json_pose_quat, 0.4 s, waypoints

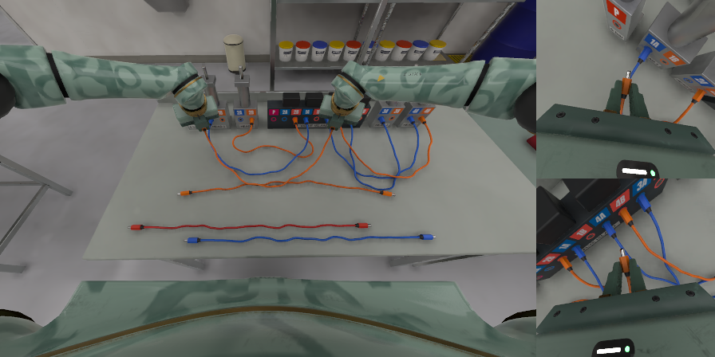R 615 -221 101, 37 -15 -92, -36 -93 0, 14. L 610 220 100, 37 16 -92, 39 -92 -1, 14. Base. Head 0 58. Camera 142 0 521, 53 0 -85, 0 -100 0
{"right": {"position": [0.615, -0.221, 0.101], "rotation": [0.040, 0.962, -0.181, 0.202], "gripper": 0.014}, "left": {"position": [0.610, 0.220, 0.100], "rotation": [0.045, -0.959, -0.196, -0.200], "gripper": 0.014}, "base": [0.000, 0.000, 0.000], "head": [0.001, 1.014]}

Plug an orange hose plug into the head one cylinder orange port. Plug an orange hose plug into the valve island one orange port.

{"right": {"position": [0.648, -0.194, 0.088], "rotation": [0.006, 0.978, -0.036, 0.206], "gripper": 0.000}, "left": {"position": [0.645, 0.186, 0.087], "rotation": [0.012, -0.977, -0.049, -0.208], "gripper": 0.000}, "base": [0.001, 0.000, 0.000]}
